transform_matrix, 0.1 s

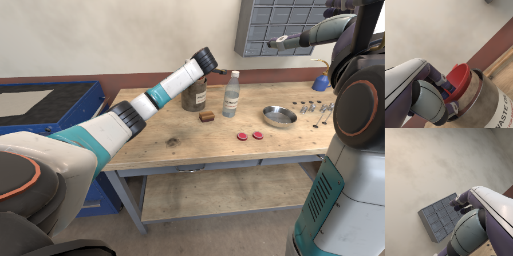R 477 109 425, 53 84 -11, 79 -44 43, 93, tips 15 -10 122, 21 103 119, 4 105 123, -13 105 119, -28 102 98. L 669 502 180, 23 43 -87, -64 -61 -47, 10, tips 15 -34 121, 24 -60 122, 4 -59 122, -8 -29 66, -18 -31 58. Camera 109 55 454, 60 49 -63, 64 -77 0
right matrix: -0.319 0.788 0.527 0.477 0.316 -0.435 0.843 0.109 0.894 0.435 -0.110 0.425; gripper: 0.093; thumb: 0.015 -0.010 0.122; index: 0.021 0.103 0.119; middle: 0.004 0.105 0.123; ring: -0.013 0.105 0.119; little: -0.028 0.102 0.098
left matrix: 0.736 -0.637 0.230 0.669 -0.665 -0.613 0.428 0.502 -0.132 -0.467 -0.874 0.180; gripper: 0.010; thumb: 0.015 -0.034 0.121; index: 0.024 -0.060 0.122; middle: 0.004 -0.059 0.122; ring: -0.008 -0.029 0.066; little: -0.018 -0.031 0.058

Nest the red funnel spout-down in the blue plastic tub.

right matrix: -0.318 0.788 0.527 0.477 0.316 -0.436 0.843 0.109 0.894 0.435 -0.110 0.425
left matrix: 0.735 -0.637 0.230 0.666 -0.665 -0.613 0.428 0.497 -0.132 -0.467 -0.874 0.188; gripper: 0.031; thumb: 0.015 -0.022 0.122; index: 0.024 -0.072 0.123; middle: 0.006 -0.072 0.123; ring: -0.008 -0.029 0.072; little: -0.018 -0.031 0.066
